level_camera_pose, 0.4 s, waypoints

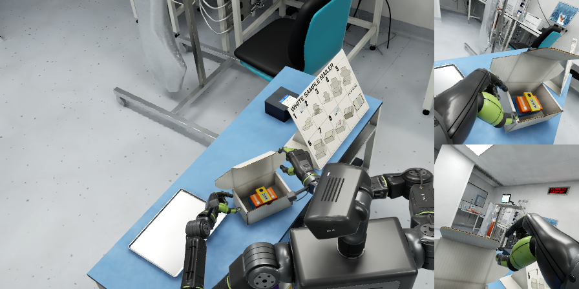R 82 1343 1152, -49 58 65, -6 -77 64, 24, tips 15 20 124, 15 75 125, 6 44 73, -10 40 65, -21 39 58. L -96 1473 1080, 77 53 36, 42 0 -91, 31, tips 14 -15 125, 14 -79 126, 6 -44 74, -10 -40 66, -21 -39 59. Base. Camera 1593, -8 73 68, 99 11 0
R520836538451558565494423564024t500500500i500500500m500500500r500500500l500500500 L476868520577553536542500409031t500500500i500500500m500500500r500500500l500500500 B500500500

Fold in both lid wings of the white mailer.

R533841556433570526501466594025t500499500r500500501l500500501 L462855524564559549561500421030t501499500i500501500
